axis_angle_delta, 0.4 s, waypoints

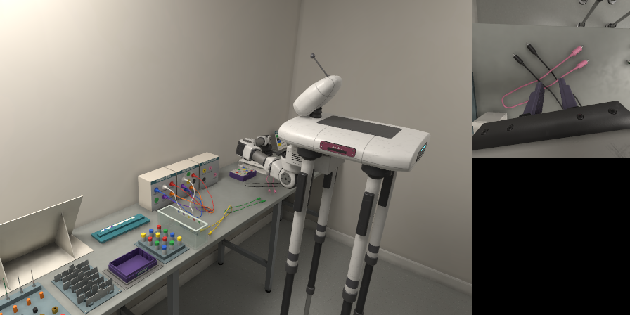R 610 -455 98, -27 -5 -96, -24 97 2, 29. Base. Camera -394 1360 966, 54 -76 -35, -80 -60 6

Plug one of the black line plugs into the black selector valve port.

position: -4.1 -9.0 -1.6; rotation: -0.10 0.12 0.99 30.8
base: 0.0 0.0 0.0
